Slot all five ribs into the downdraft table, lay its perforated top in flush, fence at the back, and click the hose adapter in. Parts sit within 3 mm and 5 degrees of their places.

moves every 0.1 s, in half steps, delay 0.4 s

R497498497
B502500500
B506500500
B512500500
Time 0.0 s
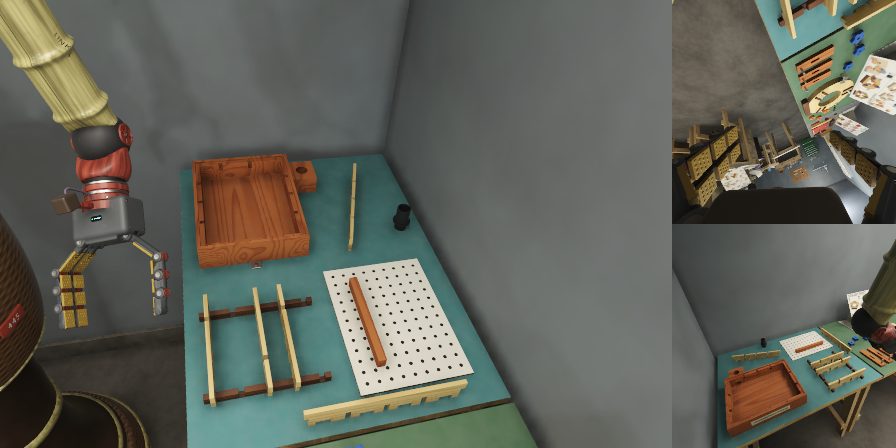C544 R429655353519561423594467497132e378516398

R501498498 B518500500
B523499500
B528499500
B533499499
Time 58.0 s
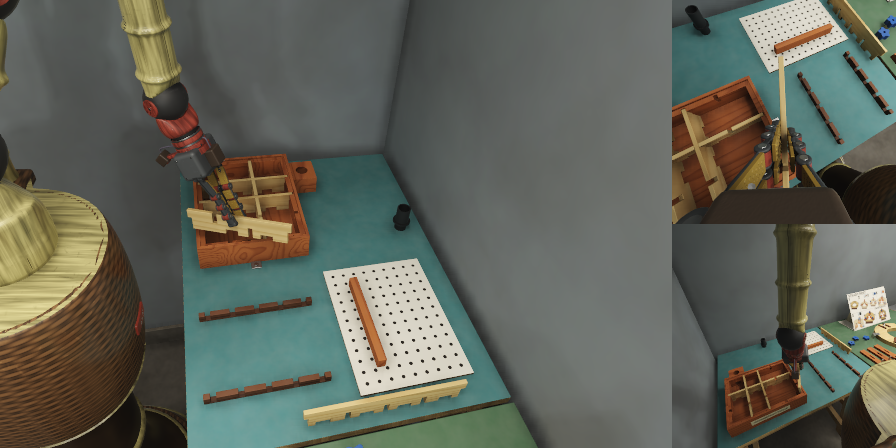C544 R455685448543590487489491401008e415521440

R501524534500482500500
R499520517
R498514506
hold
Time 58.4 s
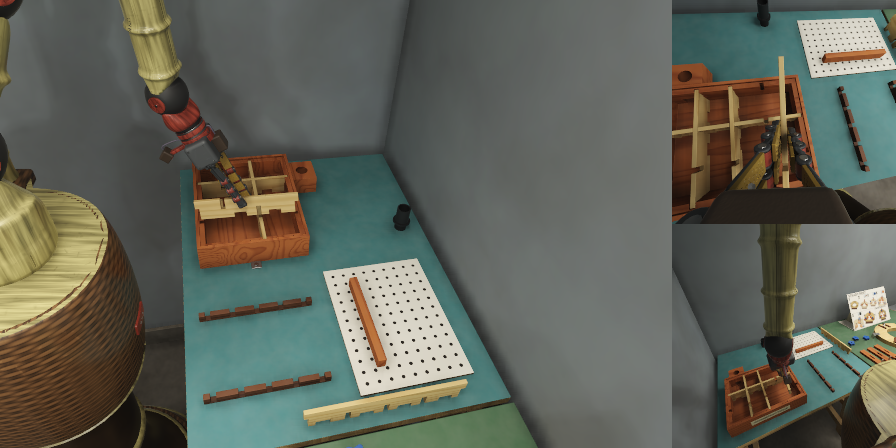C544 R456689466546589499519489403008e414525445

R498500496501498498500
R498496496
hold
hold
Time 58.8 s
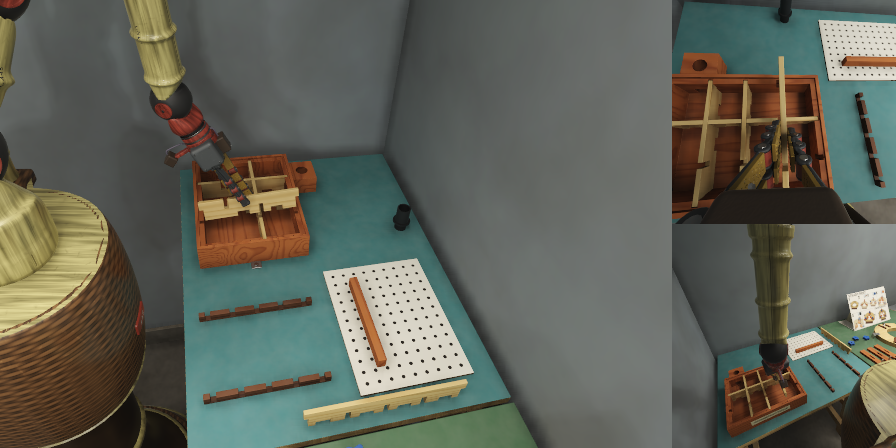C544 R456692469546589501523489403008e415528448

hold
hold
hold
hold
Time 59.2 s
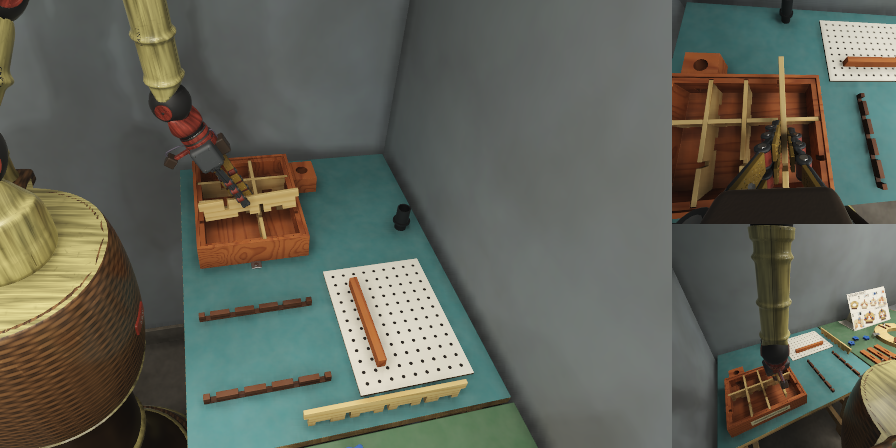C544 R456692468546589502524489404008e415528448

hold
hold
hold
R498496496
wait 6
R497500497
R497504497500502500500
R497508497
R497508497
R497510497
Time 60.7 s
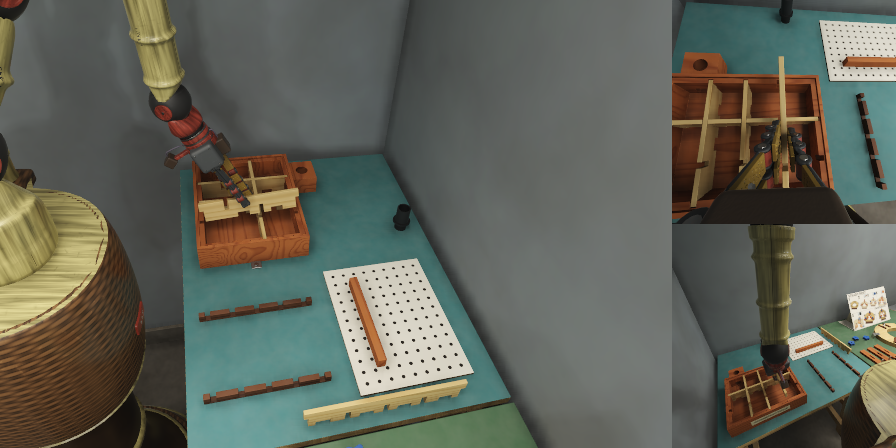C544 R456693468546589502524489403008e415528448

R498508496
R495506496
R491502495
R488500496
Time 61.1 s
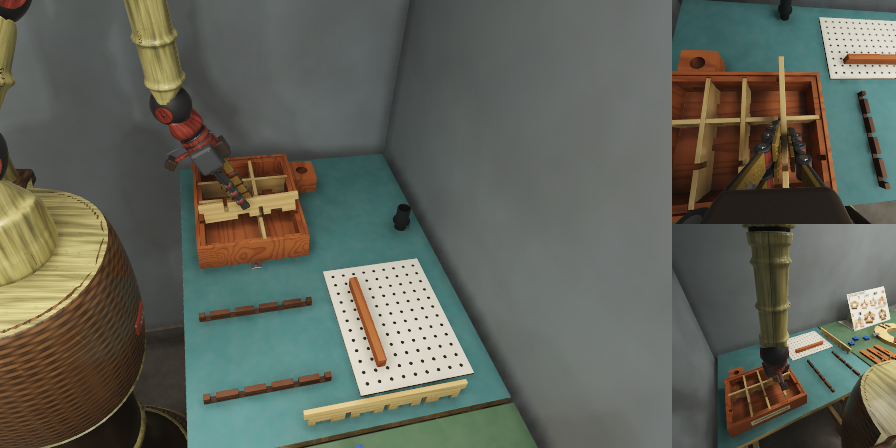C544 R456695468546589501523489403008e416530450

R493502497499500504500
R497506497498500509500
R498508496500500510500
R498510496499500507500
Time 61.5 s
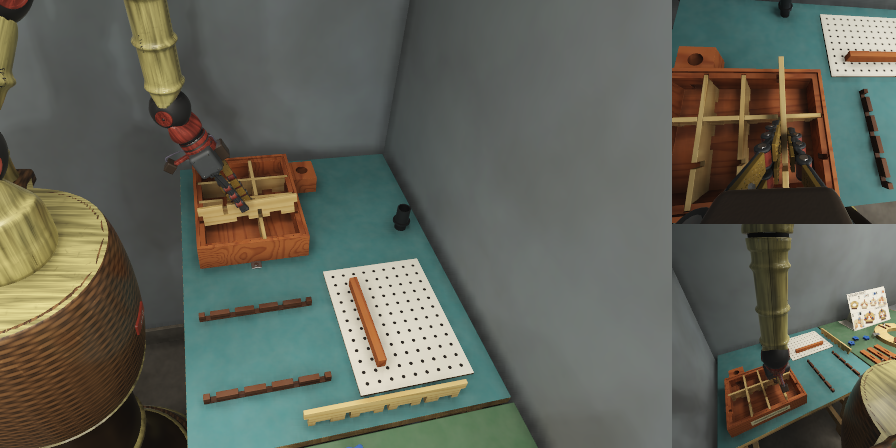C544 R455696468546589501523489403008e415532450

R498510496499500507500
R498510496
R498510496499500504500
R498510496
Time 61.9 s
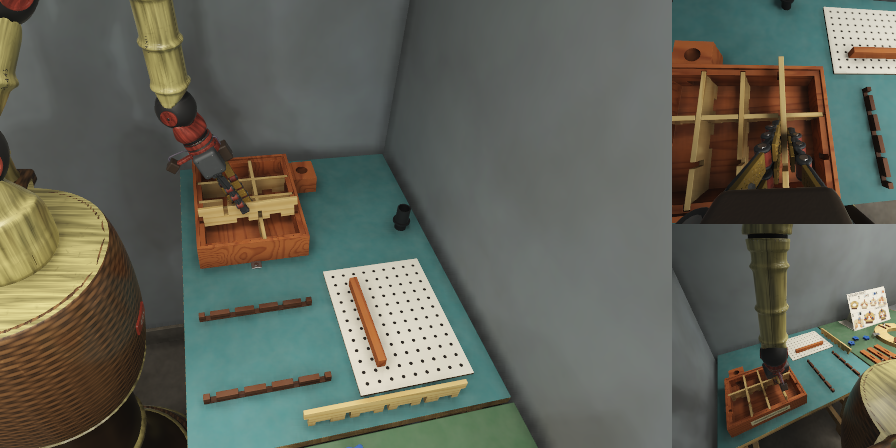C544 R456698468542591500524489404008e418532450

R497510497
R498510496
R498508496
R497506497
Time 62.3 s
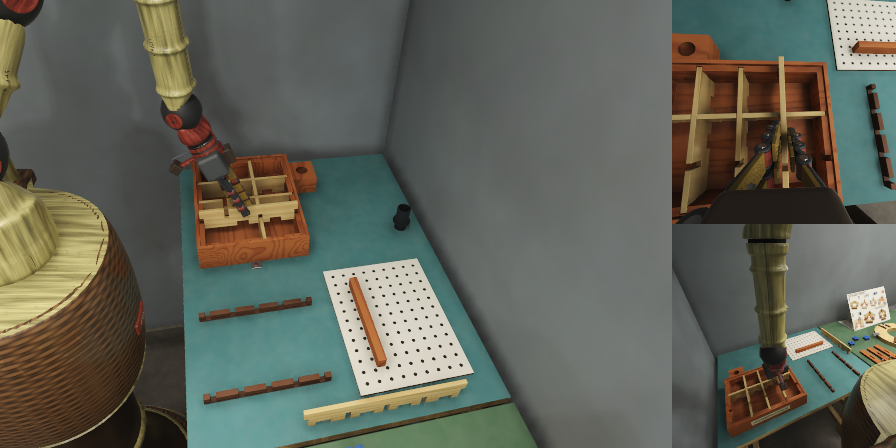C544 R456701469539592500524489404008e420534451

R496504502
R495502506
R498502506506500502500
R497500500516500503500
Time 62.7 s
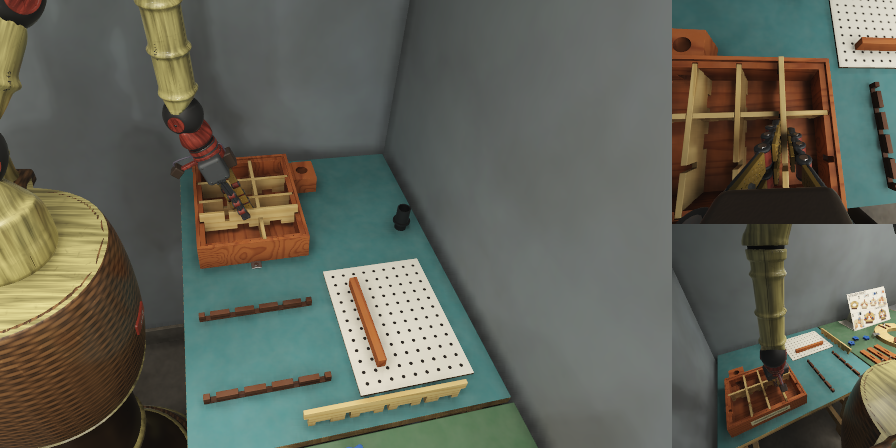C544 R456703469539592500524489404008e420536452

R500500497525500504500
R501502496526500506500
R499502494519500505500
R499502492
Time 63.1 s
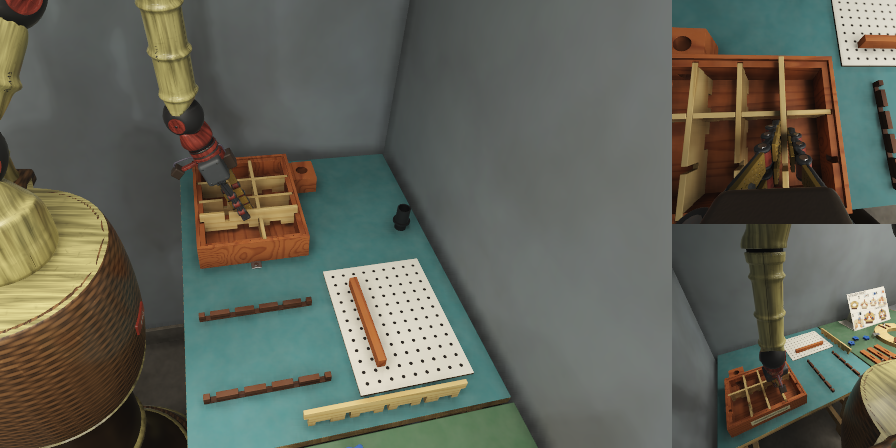C544 R456704469538592505524496403008e421537451

R499500489501500498500
R499500492495500496500
R497500495491502498500
R498504496491502498500
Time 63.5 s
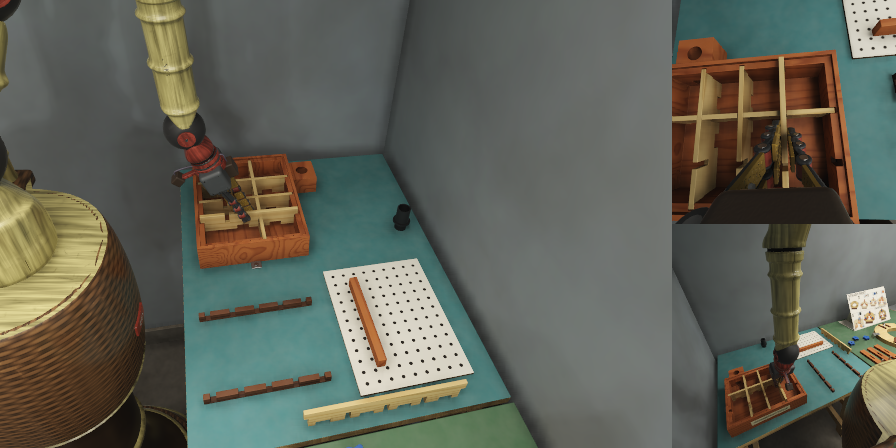C544 R456705468535593515524507403008e423537444

R497508497491500498500
R497510497
R497510497
R497508497
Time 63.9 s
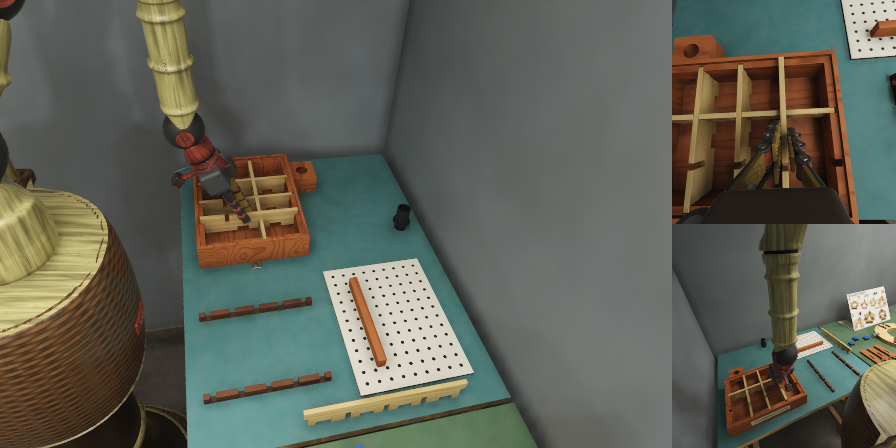C544 R456705468536593511524502403008e423538446

R497508497
R497506497
R497504497
hold
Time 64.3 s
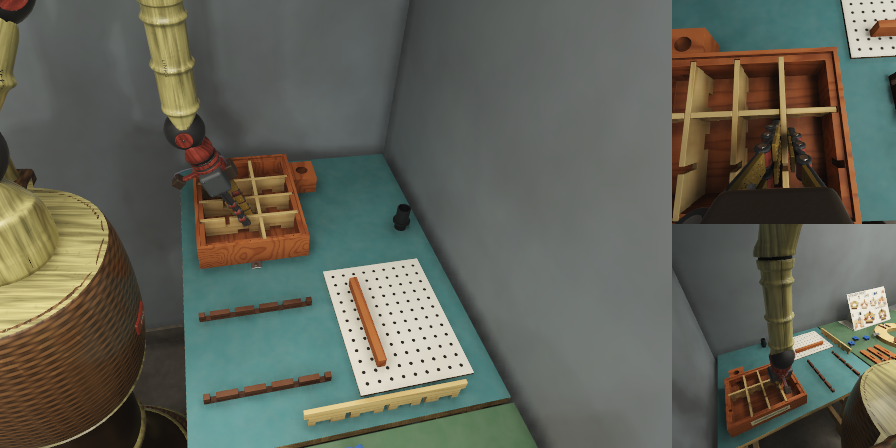C544 R456708468537593509524500403008e423540449

hold
R497502497499500502521
R497500497
R497498497
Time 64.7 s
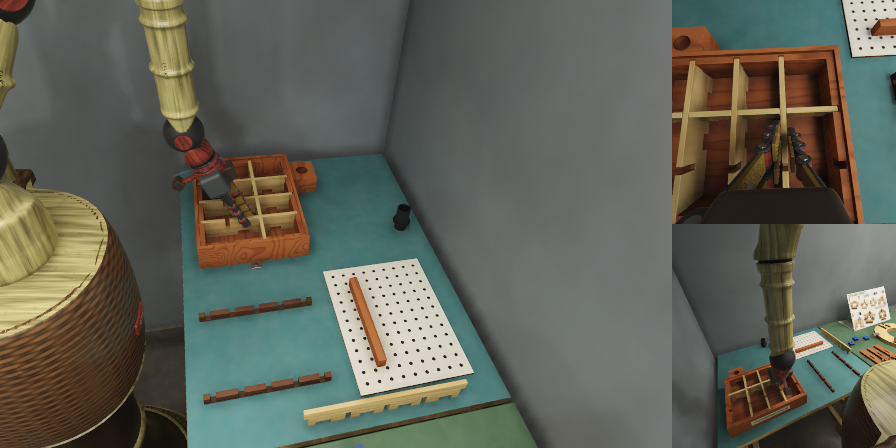C544 R456709468537592509525500403008e423541450

R498498496502500501500
hold
hold
hold
hold
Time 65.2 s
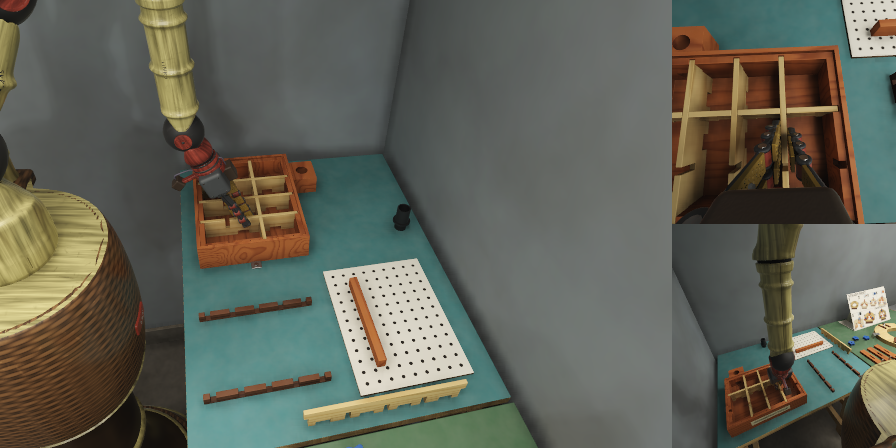C544 R456709468537592509524499403012e423541450

hold
R497476497
R498450496
R501418493
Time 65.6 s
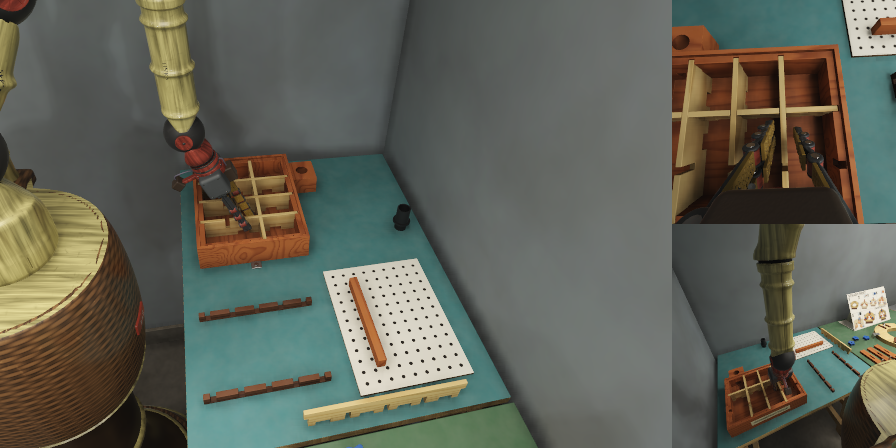C544 R456709468537593509525500403029e423541449

R507404482
R525416456
R545444425
R555472406498502499500
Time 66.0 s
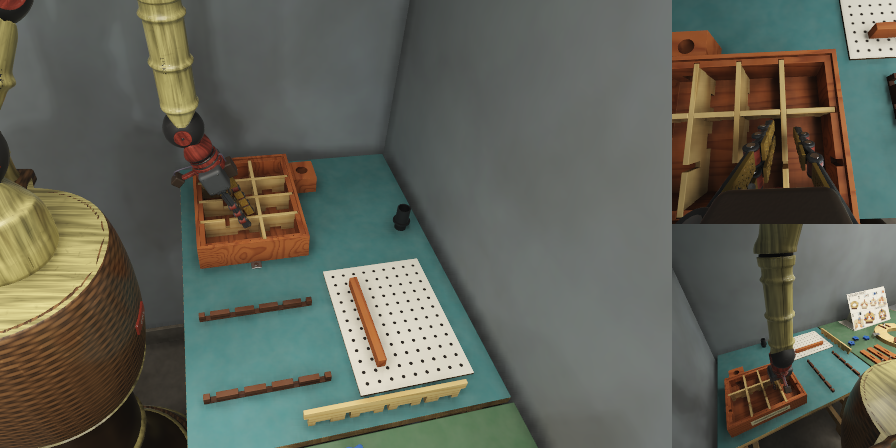C544 R456703468537593509525500403029e421533445

R559486401
R558494403
R556496401500500497500
R556498401
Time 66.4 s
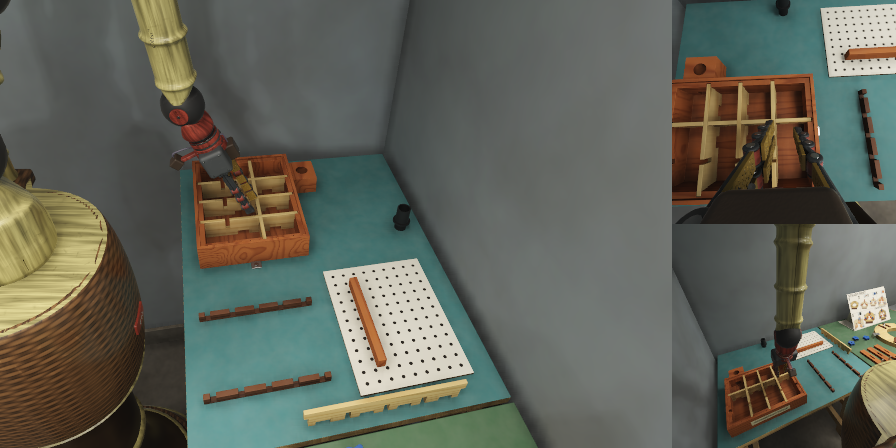C544 R464688456537593510525500403029e423522430

R556498399
R557498400500502497500
R557500400
R556500401498500496500
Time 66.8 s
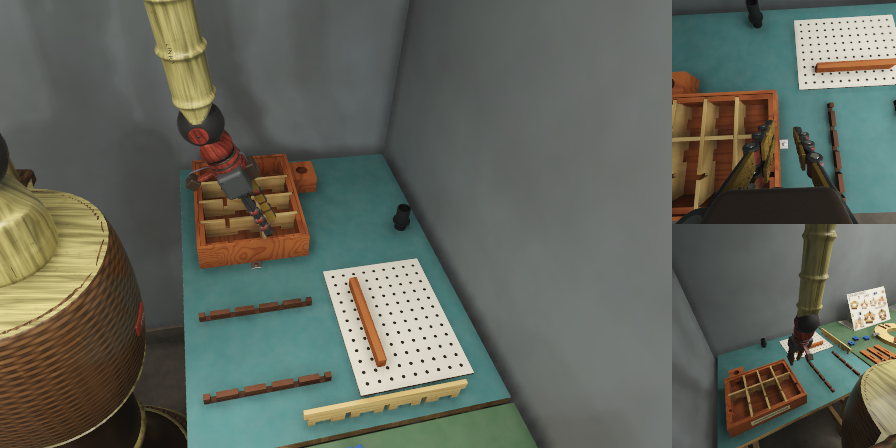C544 R475687439537592510525500403029e431521415

R558498403498500496500
R558498403
R559498401500502497500
R557498400500502497500
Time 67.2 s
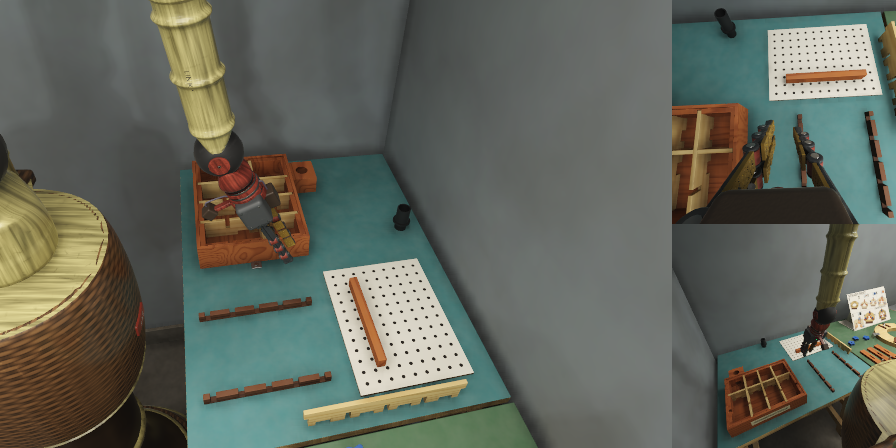C544 R487687420538592510524501403029e438523400

R557498400
R556500401500502497500
R558498403
R558498403
